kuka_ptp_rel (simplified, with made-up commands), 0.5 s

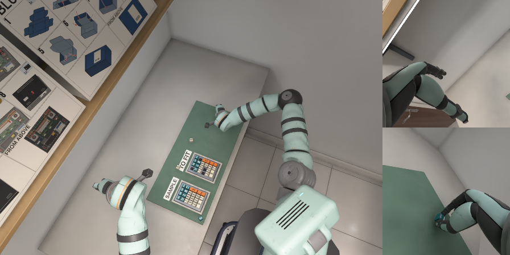R joints 56 90 -78 108 64 -88 145, 444 -530 885, 6 -15 -99, 39 -91 16, 5, tips 13 26 104, 13 50 106, 6 37 59. L joints 122 45 -69 71 120 -112 89, 568 70 1302, 0 0 -100, -100 0 0, 81, tips 13 10 103, 18 -89 104, 3 -90 105. Torso joints 259. Base. Camera 262 160 2113, 20 -41 -89, -92 -40 -3

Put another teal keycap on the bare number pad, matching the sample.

R: PTP_REL {A1 -2.17, A2 9.33, A3 2.11, A4 11.93, A5 -15.37, A6 19.37, A7 -19.02}
R: GRIP(0.0)
L: PTP_REL {A1 -0.01, A2 -0.09, A3 0.00, A4 -0.13, A5 -0.04, A6 0.01, A7 -0.06}
